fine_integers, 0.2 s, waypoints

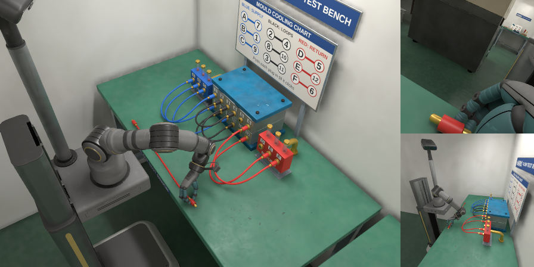R 291 -200 15, -11 -39 -91, -99 -1 12, 11, tips 13 29 103, 21 53 105, 5 51 104. Base. Camera -94 -874 1190, 37 59 -72, 84 -54 0
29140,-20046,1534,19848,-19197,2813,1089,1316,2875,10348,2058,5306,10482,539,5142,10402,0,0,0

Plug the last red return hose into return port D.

29817,-19987,4403,20492,-18720,3200,0,1416,3875,10048,1858,4606,10382,539,4742,10302,5,-1,0
